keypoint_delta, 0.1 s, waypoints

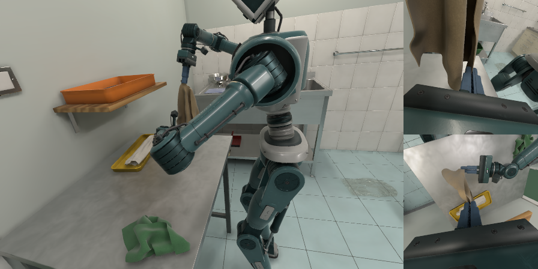R -93 135 886, -25 95 -19, -30 -27 -92, 3. L -73 367 830, 51 33 79, 84 0 -55, 2. Base. Camera 1330, -4 42 91, 99 10 0

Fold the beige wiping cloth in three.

R502501497500499503499502513 L500484489486515502493515496 B500500500
